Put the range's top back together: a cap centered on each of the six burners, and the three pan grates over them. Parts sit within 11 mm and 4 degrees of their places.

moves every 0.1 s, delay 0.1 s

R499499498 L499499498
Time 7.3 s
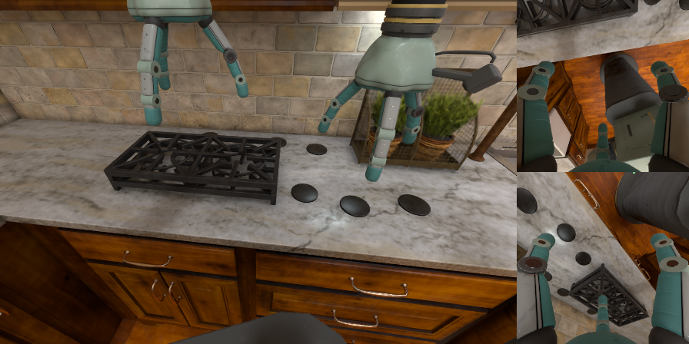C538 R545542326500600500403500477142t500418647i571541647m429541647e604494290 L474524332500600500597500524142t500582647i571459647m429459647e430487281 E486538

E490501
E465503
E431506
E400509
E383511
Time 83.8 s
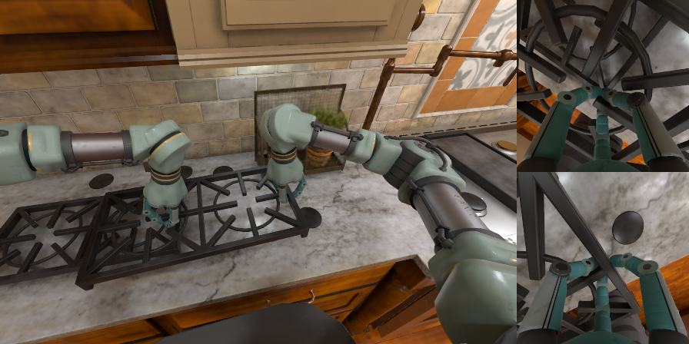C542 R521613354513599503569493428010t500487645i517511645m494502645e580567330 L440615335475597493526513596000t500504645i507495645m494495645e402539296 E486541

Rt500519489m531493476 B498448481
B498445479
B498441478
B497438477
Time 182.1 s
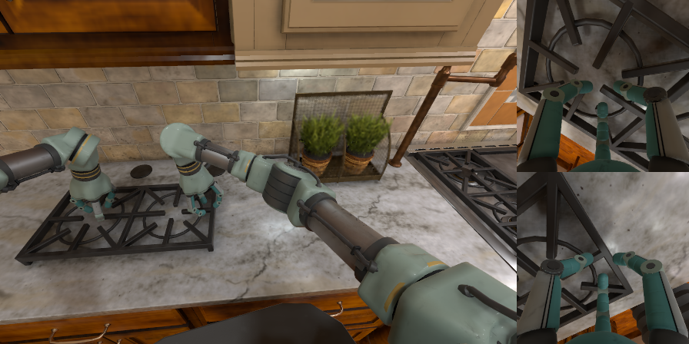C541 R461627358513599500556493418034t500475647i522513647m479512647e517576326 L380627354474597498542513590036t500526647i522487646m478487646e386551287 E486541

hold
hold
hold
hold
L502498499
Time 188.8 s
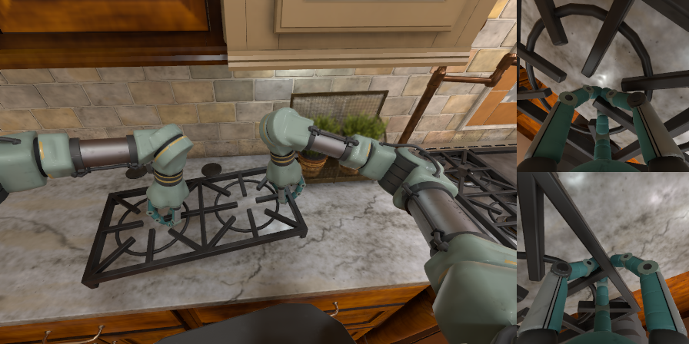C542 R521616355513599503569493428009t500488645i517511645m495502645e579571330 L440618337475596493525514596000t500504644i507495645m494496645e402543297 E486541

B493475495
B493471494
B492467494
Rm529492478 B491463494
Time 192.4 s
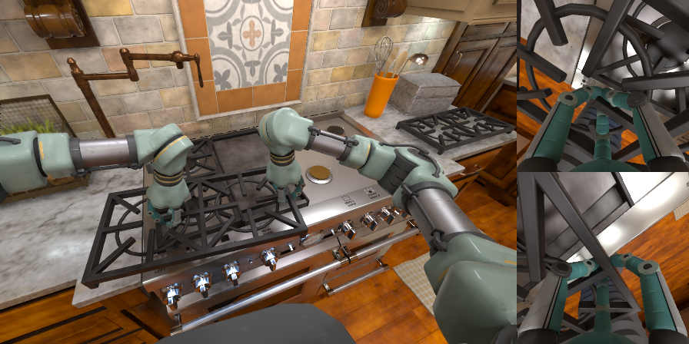C542 R520616355513599503569493428009t500488645i518511646m495503645e578571329 L440618337474596493525514596000t500504644i507495645m494496645e401543297 E486541

B486445489
B487447490
B487450491
Rt499518488m530496479 B488454492
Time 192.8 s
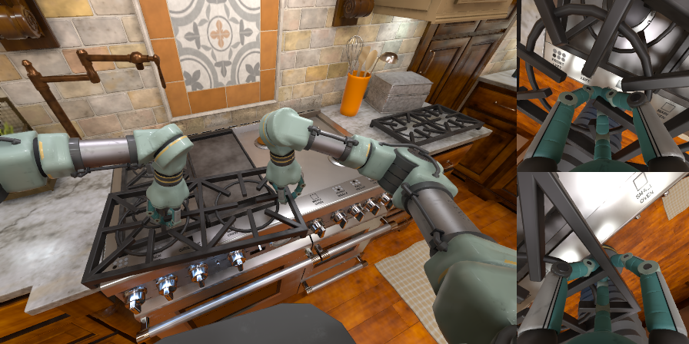C542 R520616356513599503569493428009t500488645i518511646m495503645e577571330 L440618337474596493525514596000t500504644i507495645m494496645e401543297 E486541

Rt499518488 B489457492
Rt499518489 B490461493
Rt499518489 B491464494
B492468494
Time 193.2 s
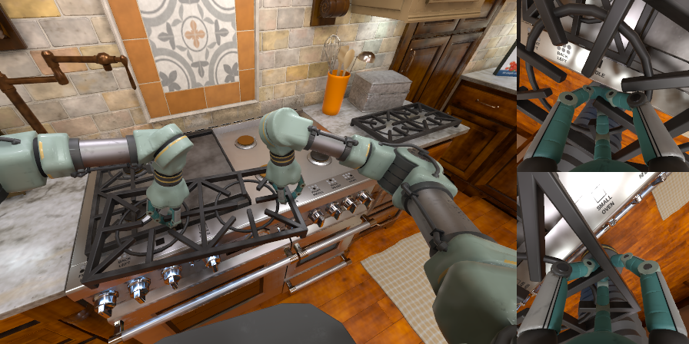C542 R520616355513599503569493428009t500489644i518511646m495503645e577571330 L439618337474596493525514596000t500504644i507495645m494496645e401543297 E486541

B493471494
B494475495
Rt499518489i471480477 B495479497
Rt499518489 B496483497
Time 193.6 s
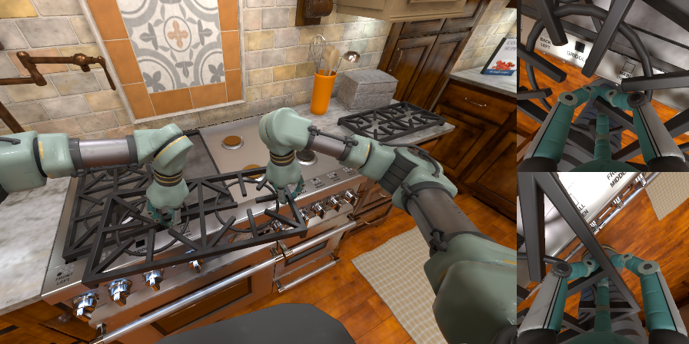C542 R520616356513599503569493428009t500489644i518511646m495503645e577571330 L439618337474596493525514596000t500504644i507495645m494496645e401543297 E486541

Rt499518489 B496487498
Rt499518489m530497479 B497491498
Rt499518489
Rt499518489
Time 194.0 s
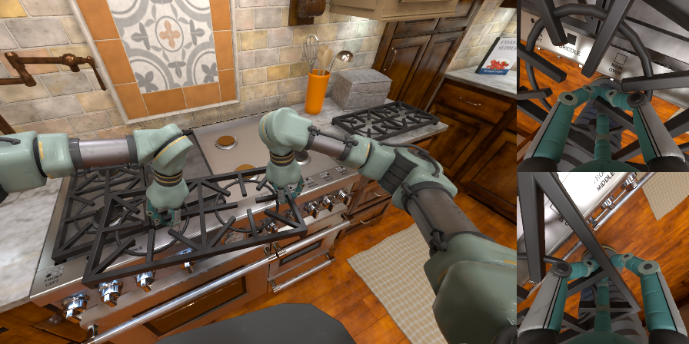C542 R520616356513599503569493428009t500489644i518511646m495503645e577571330 L439617337474596493526514596000t500504644i507495645m494496645e401543297 E486541

Rt499517489
Rt499517489m530497480
Rt499517489
Rt499517489
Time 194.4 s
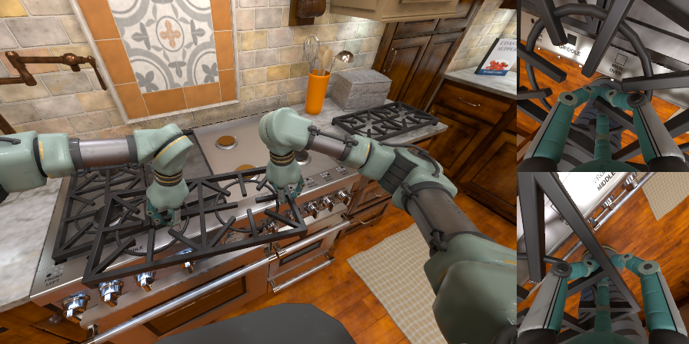C542 R520616355513599503569493428009t500489644i518511645m495503645e578571330 L440618337475596493525514596000t500504644i507495645m494496645e402543297 E486541

Rt499517490
Rt499517490
Rt499517490
Rt499517490
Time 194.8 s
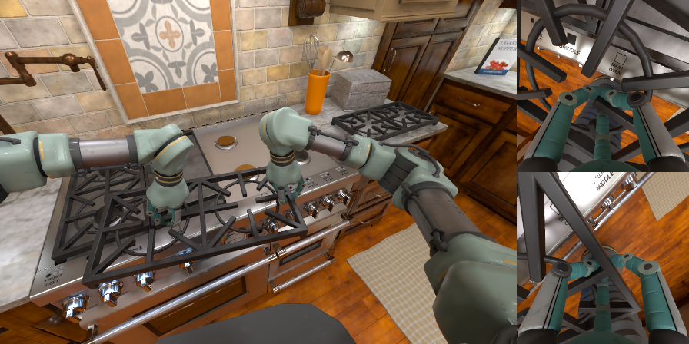C542 R520616355513599503569493428009t500489644i518511646m495503645e578571330 L440618337474596493525514596000t500504644i507495645m494496645e401543297 E486541

Rt499517490i470479477
Rt499517490
Rt499517490
Rt499517490
Rt498517490 B501499499
Rt498517490 B504494498
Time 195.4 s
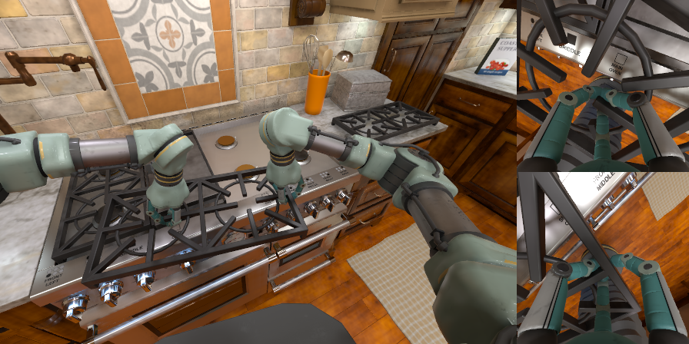C542 R520616356513599503569493428009t500489645i518511646m495503645e578571330 L440618337474596493525514596000t500504644i507495645m494496645e402543297 E486541

Rt498517489 B510488495
Rt498517489 B516481492
Rt498517490m530498480 B521475488
Rt498517490 B525468486
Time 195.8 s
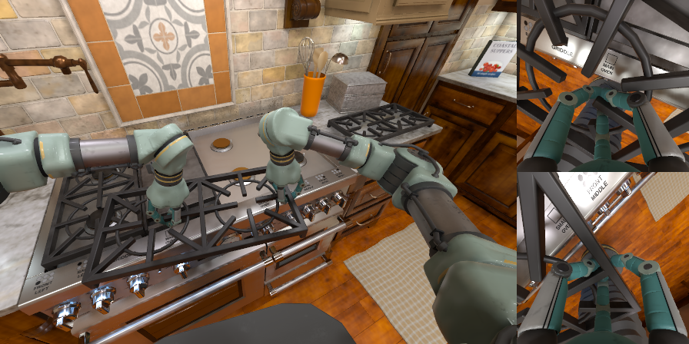C541 R521616357513599503569493428009t500489645i518511646m495503645e579571331 L440618338475597493525513596000t500504644i507495645m494496645e403544299 E486541

Rt498517490 B529462484
Rt498517490 B533457482
Rt498517489i470479476 B537453480
Rt498517489 B540450478
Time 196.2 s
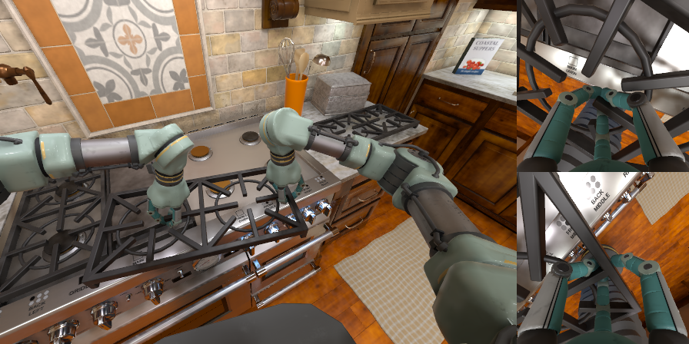C542 R521616356513599503569493428009t500489645i518511646m495503645e578571330 L440618337475596493525514596000t500504644i507495645m494496645e402543298 E486541

Rt498517489 B543446477
Rt498517490 B545443475
Rt498517490 B546441475
Rt498517490 B546440474
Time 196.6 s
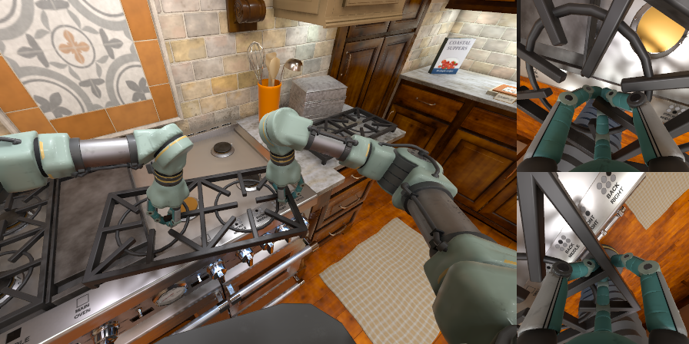C542 R520616356513599503569493428009t500489644i518511646m495503645e579571330 L440618337475596493525514596000t500504644i507495645m494496645e402543297 E486541

Rt498517490 B547440474
Rt498517490 B546440474
Rt498517489 B545442475
Rt498517490 B544444476
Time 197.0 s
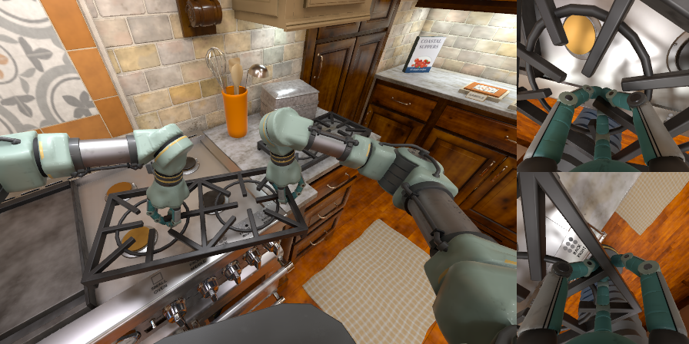C542 R520616355513599503569493428009t500489645i518511646m495503645e578571329 L440618337474596493526514596000t500504644i507495645m494496645e401543296 E486541

Rt498517490 B542447477
Rt498517490 B539450479
Rt498517490 B536454481
Rt498517490 B532459482
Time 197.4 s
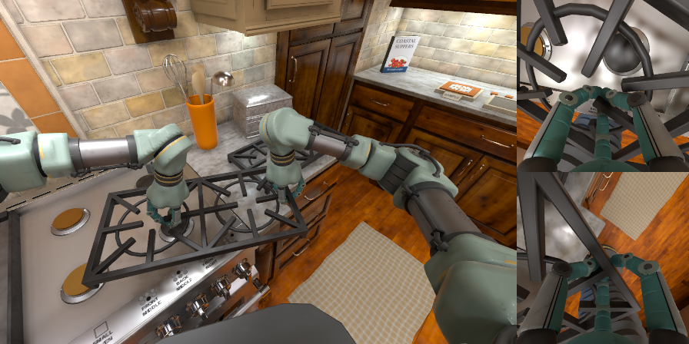C542 R520616355513599502569493428009t500489645i518511646m495503645e578571329 L440618336474596493526514596000t500504644i507495645m494496645e401543296 E486541

Rt498517490 B528465484
Rt498517490 B523471487
R496492495501499501500t498517490 B519477490
Rt498517490 B513483493
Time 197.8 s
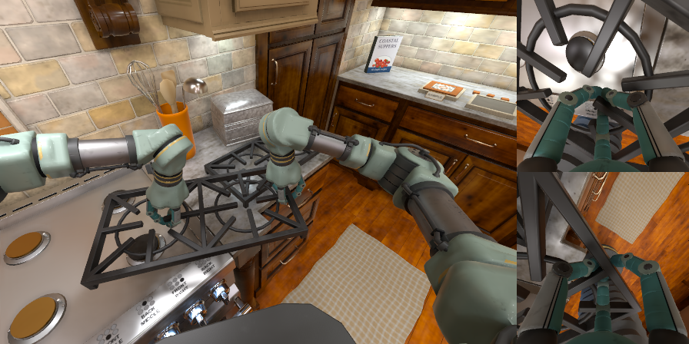C542 R520616355513599502569493428009t500489645i518511646m495503645e577571329 L439618336474596493526514596000t500504644i507495645m494496645e400543296 E486541

Rt498516490 B508490496
R497493495t498516490
Rt498516490
Rt498517490
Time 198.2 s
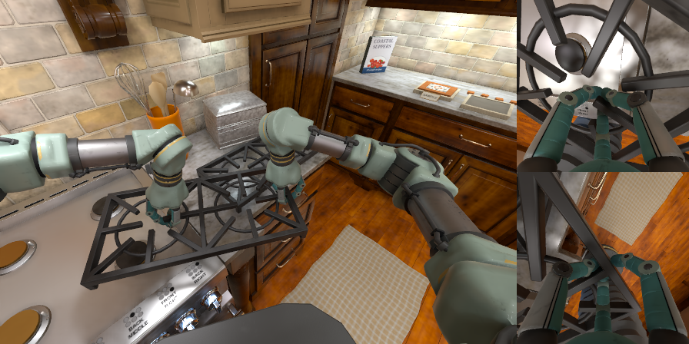C542 R520616355513599503569493428009t500489645i518511646m495503645e578571329 L439618336474596493526514596000t500504644i507495645m494496645e400543296 E486541

Rt498517490
Rt498516490
Rt498516490
Rt498516490i469480476
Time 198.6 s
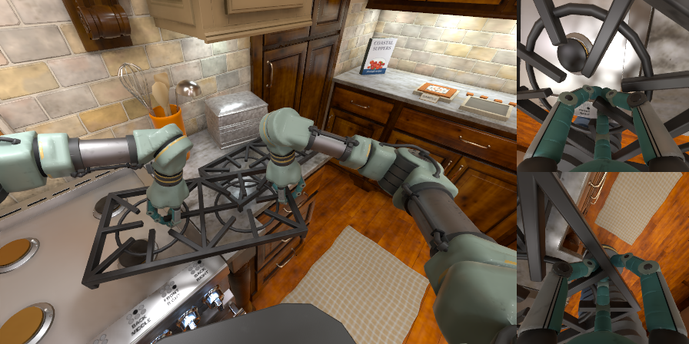C542 R520616356513599503569493428009t500489645i518511646m495503645e578571330 L440618337474596493525514596000t500504644i507495645m494496645e402543297 E486541

Rt498516490
Rt498516490
Rt498516490
Rt498516490
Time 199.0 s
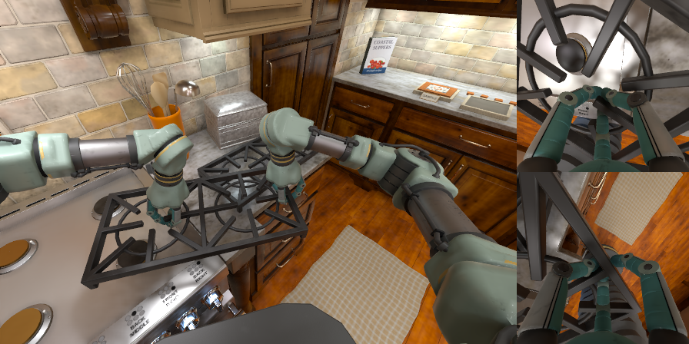C542 R520616355513599503569493428009t500489645i518512646m495503645e578571330 L440618337474596493525514596000t500504644i507495645m494496645e401543297 E486541

Rt498516490
Rt498516490
R497494495500501501500t498516490 L500487502501502499500
R489494487500505501500t498516490 L490487505501506499500
